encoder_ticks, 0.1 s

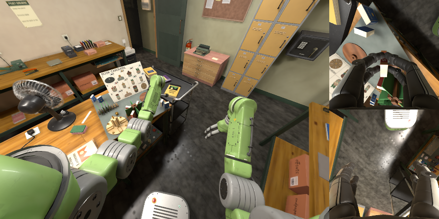R joints 7 -24 95 45 112 157 15, 465 -247 212, 0 0 -100, 0 100 0, 126, tips 18 -74 147, 18 74 147, -18 74 147, -18 -74 147. L joints -4 46 8 54 128 118 150, 712 202 172, 23 19 -95, -96 -12 -26, 0, tips 19 7 146, 18 -6 146, -18 -15 146, -18 15 146. Torso joints 847. Base. Head 10 48. Camera 103 14 793, 66 12 -74, 17 -98 0
2131,1772,3132,2561,3321,3838,2214,126,18,-74,147,18,74,147,-18,74,147,-18,-74,147,1999,2575,2136,2666,3509,3387,3758,0,19,7,146,18,-6,146,-18,-15,146,-18,15,146,847,0,0,2048,2162,2595

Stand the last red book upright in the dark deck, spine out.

2131,1781,3127,2556,3322,3837,2215,126,18,-74,147,18,74,147,-18,74,147,-18,-74,147,1999,2583,2130,2658,3513,3379,3764,0,19,5,145,18,-2,144,-18,-11,145,-18,10,144,848,-15,3,2038,2161,2595
